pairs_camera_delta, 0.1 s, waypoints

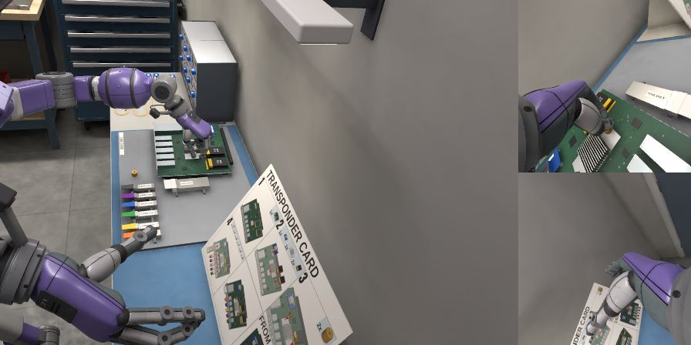R -105 120 483, 68 -13 72, 53 76 -37, 96, tips 15 -12 123, 21 106 124, 4 106 125, -13 107 122. L -192 -57 1273, -11 78 61, -98 -20 8, 0, tips 22 -39 123, 16 -60 126, 6 -43 74, -10 -40 66. Base. Camera 815, 11 -78 -61

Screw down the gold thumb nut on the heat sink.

R: position x=+0 y=-2 z=+1 rotation rx=-0.1 ry=+0.0 rz=+0.1 | L: position x=-1 y=-1 z=+1 rotation rx=+0.2 ry=-0.6 rz=+0.1 grip=+15 thumb thumb_x=-17 thumb_y=+18 thumb_z=+3 index index_x=+0 index_y=+0 index_z=+0 middle middle_x=+0 middle_y=+0 middle_z=+0 ring ring_x=+0 ring_y=+0 ring_z=+0 | base forward=+0 left=+0 turn_left=+0.0
